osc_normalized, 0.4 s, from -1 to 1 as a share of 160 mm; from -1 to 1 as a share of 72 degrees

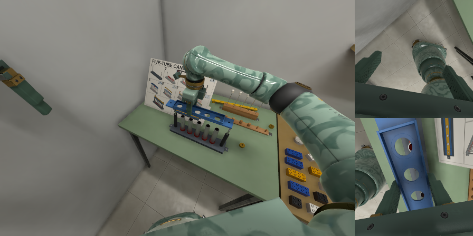R 508 -161 1011, 0 -2 -100, 77 -64 1, 48. L 384 287 1204, 0 1 -100, 0 -100 -1, 110. Base. Camera 141 -17 1378, 66 -14 -74, -21 -98 0

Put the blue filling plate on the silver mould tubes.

[-0.020, -0.079, -0.009, 0.003, -0.002, 0.001, 0.25, 0.000, 0.000, 0.000, 0.000, 0.000, 0.000, -1.00, 0.000, 0.000, 0.000]
